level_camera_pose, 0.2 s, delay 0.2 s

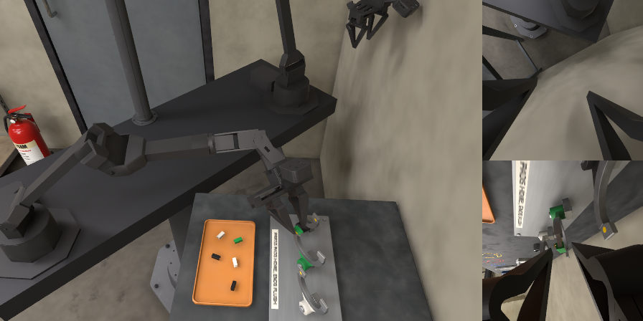R 112 630 442, 40 67 -62, 83 2 56, 26. L 332 453 938, 1 100 3, 72 -3 69, 66. Camera 757, -1 70 72, 100 1 0
R528657361540567438583502556026 L583613484501600503572497569066

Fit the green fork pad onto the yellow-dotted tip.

R528657361540567438583502555026
